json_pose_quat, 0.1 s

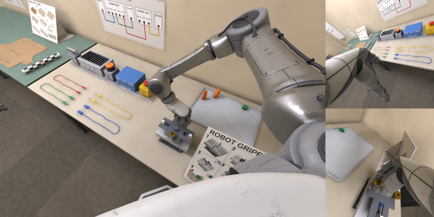R 442 -217 140, -1 -3 -100, -75 -66 3, 19, tips 16 32 134, 26 66 135, 6 68 135, -11 47 60. L 473 400 372, 0 0 -100, -100 0 0, 104, tips 9 10 133, 25 -112 135, 6 -113 135, -11 -113 131. Base. Camera 125 -20 735, 56 -18 -81, -30 -95 0
{"right": {"position": [0.442, -0.217, 0.140], "rotation": [0.015, 0.910, -0.414, -0.001], "gripper": 0.019, "thumb": [0.016, 0.032, 0.134], "index": [0.026, 0.066, 0.135], "middle": [0.006, 0.068, 0.135], "ring": [-0.011, 0.047, 0.060]}, "left": {"position": [0.473, 0.400, 0.372], "rotation": [0.001, 0.707, -0.707, 0.000], "gripper": 0.104, "thumb": [0.009, 0.010, 0.133], "index": [0.025, -0.112, 0.135], "middle": [0.006, -0.113, 0.135], "ring": [-0.011, -0.113, 0.131]}, "base": [0.000, 0.000, 0.000]}

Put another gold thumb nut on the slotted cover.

{"right": {"position": [0.443, -0.218, 0.139], "rotation": [0.011, 0.815, -0.580, -0.001], "gripper": 0.004, "thumb": [0.015, 0.056, 0.126], "index": [0.024, 0.056, 0.132], "middle": [0.006, 0.056, 0.130]}}
